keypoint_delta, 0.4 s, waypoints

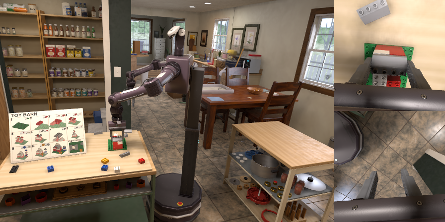R -309 665 2024, 0 100 0, -88 0 47, 44. L -299 691 1357, -1 100 0, -97 -1 -26, 63. Base. Camera 789, 2 33 94, 100 -5 0

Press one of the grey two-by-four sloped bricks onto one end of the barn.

R497501499500499500500499500 L501516501509500504490500497 B500500500
